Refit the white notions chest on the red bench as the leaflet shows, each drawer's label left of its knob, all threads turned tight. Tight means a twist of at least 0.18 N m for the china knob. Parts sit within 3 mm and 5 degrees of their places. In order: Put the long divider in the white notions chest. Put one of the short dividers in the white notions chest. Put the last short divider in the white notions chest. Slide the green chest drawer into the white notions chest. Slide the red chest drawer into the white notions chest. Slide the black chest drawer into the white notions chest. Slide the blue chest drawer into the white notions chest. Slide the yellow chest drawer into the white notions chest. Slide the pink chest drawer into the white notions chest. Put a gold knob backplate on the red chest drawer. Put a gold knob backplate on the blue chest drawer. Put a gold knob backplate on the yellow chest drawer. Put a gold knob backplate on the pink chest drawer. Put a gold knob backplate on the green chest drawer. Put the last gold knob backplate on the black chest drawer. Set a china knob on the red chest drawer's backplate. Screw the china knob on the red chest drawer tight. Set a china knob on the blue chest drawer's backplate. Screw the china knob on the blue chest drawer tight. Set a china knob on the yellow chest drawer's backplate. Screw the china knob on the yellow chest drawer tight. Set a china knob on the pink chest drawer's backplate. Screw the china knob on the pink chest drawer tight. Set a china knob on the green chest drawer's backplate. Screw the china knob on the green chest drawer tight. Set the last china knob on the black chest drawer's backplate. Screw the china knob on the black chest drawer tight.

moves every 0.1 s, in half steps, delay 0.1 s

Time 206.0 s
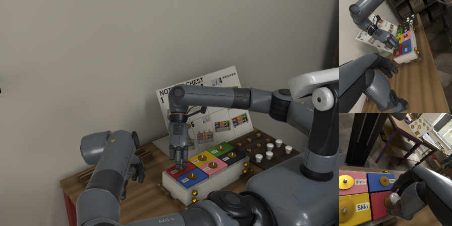C530 R508706521500600502491502400029t517524624i526570624m506570625r487540566e588650516 L468683459500600500455500411066t517494624i527412625m506412625r487460567e467626351

hold
hold
hold
Rt500505500i500496501m500494500
hold
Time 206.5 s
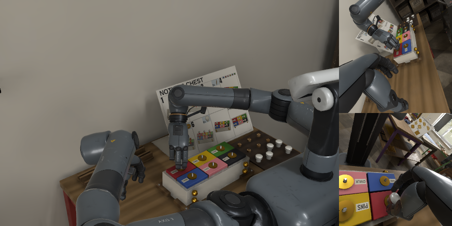C530 R508706521500600502490502400029t517524624i526570624m506569625r487540566e588650516 L468683459500600500455500411066t517494624i527412625m506412625r487460567e467626351

Rt500505500i500495500m500494500
Rt500500499i499493499m500499499
Rt500502499i500497499m500497499
Rt500506498i500497499m500496498r500500499
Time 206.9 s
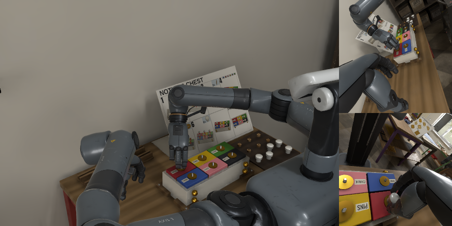C530 R508706521500600502491502400023t517526624i525565625m506566625r487540566e588650516 L468683459500600500455500411066t517494624i527412625m506412625r487460567e467626351

Rt500508499r500500497
hold
R500500500500516500500i500497499r500500497
R500498498500542500500r500500497
R502498498500568500500
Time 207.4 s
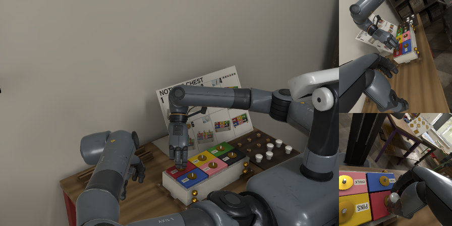C530 R508706521500600502486502401021t517528624i525565625m506565625r487541563e589650517 L468683459500600500455500411066t517494624i527412625m506412625r487460567e467626351

R502500498500590500500r500500497e591482525
R502500500500602502500
R500500500500604502500t502507498i500496499m500495498r500501498e590456509
R500500498500594502500t502508498e558430500
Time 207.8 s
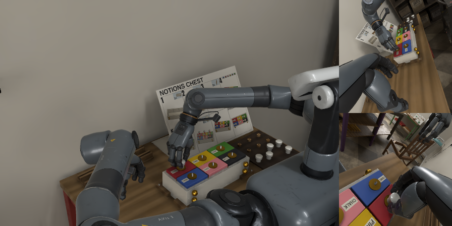C530 R508706521501600503430503429021t516528624i525565625m506565625r487541560e607647521 L468683459500600500455500411066t517494624i527412625m506412625r487460567e467625351

R500500498500578502500t502509498r500501498e528412491
R500500500500568500500m500495499r500501498
R500500500500564500500
R500500500500564502500r500501499
